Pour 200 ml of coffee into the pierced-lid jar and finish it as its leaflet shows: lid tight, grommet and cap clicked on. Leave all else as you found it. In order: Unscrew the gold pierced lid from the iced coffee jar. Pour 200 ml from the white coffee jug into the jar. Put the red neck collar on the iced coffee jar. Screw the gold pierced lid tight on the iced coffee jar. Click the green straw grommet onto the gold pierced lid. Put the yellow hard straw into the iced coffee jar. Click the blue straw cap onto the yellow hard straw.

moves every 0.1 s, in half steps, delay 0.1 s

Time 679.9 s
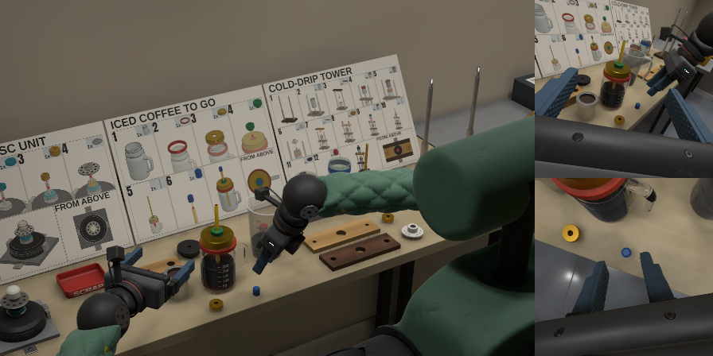C529 R500774636462590521549500587038e645728644 L453739598539507592592500461100e408762426

R504502498
hold
hold
R495516504
R487538509
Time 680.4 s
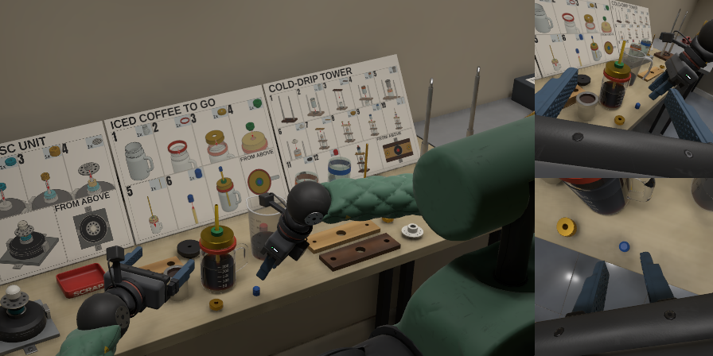C529 R500775636462590521549500587038e645729643 L453739598539507592592500461100e408762426

R480558513500498500500e474528496
R477560514e472526496
R481550511
R488532507
R495514504
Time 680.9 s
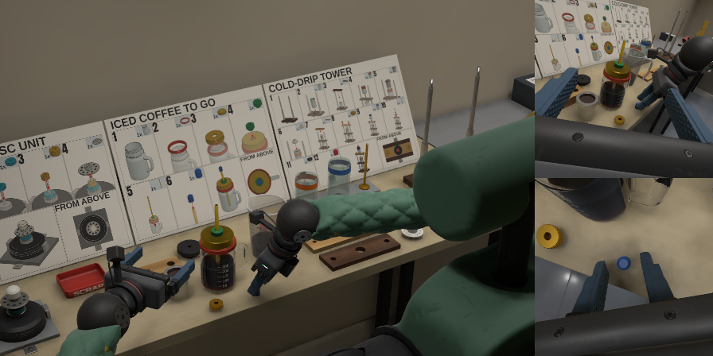C529 R495789639462590521548500588038e641735642 L453740598539507592592499461100e408762426

hold
hold
hold
R501496498500500500462
hold
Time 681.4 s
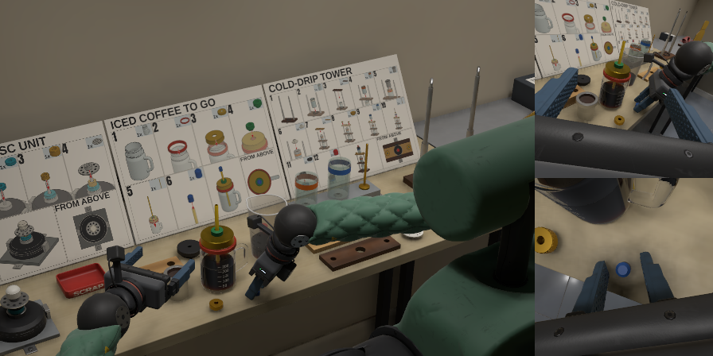C529 R494791640462590521548500588038e640735642 L453739598539507592592500461100e408762426

hold
hold
hold
hold
hold
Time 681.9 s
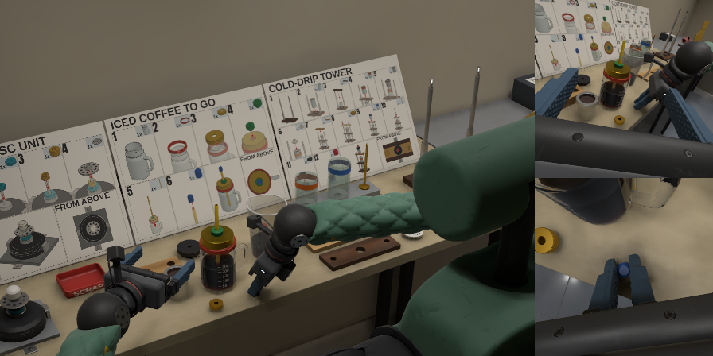C529 R494790640462590521548500588015e640735642 L453739598539507592592500461100e408762426

hold
R510474495
R518448490
R514420493
R504406498e492458512
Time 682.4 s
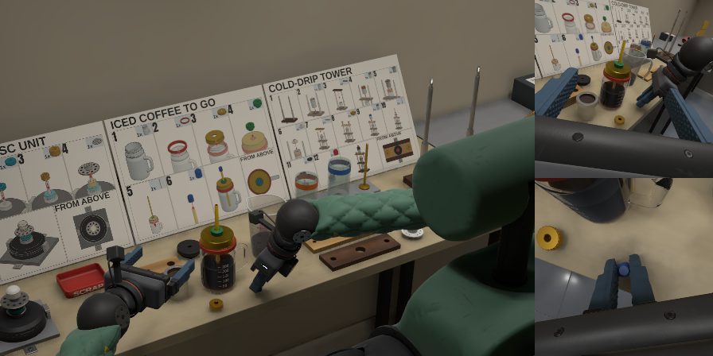C529 R496784638462590521548500588014e642732643 L453739598539507592592500461100e408762426

R492400502e480454513
R485400505e474456512
R482396505e469456511
R484396506e467454510
R483398504e466458509
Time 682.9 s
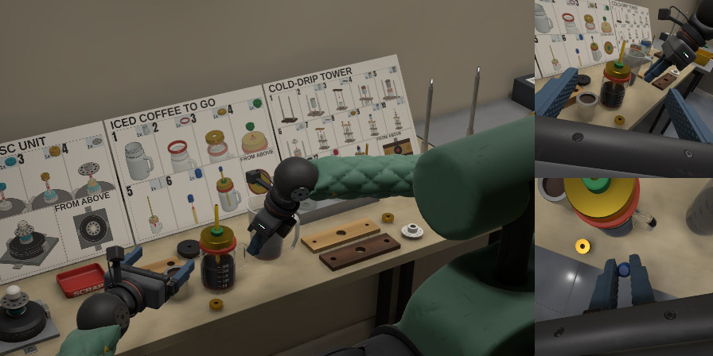C529 R493758640462590521548500588014e637718646 L453740598539507592592500461100e408762426

R480398506e464456508
R464414515
R446436525
R443468526
R453490522
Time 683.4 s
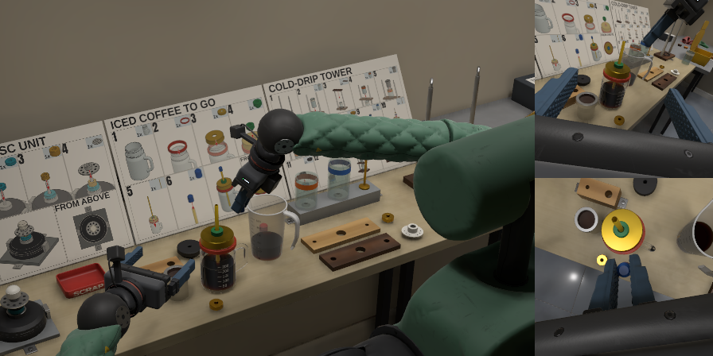C529 R482737644462590521548500588014e625709648 L453739598539507592592500461100e408762426

R475500513
hold
hold
hold
R491500506
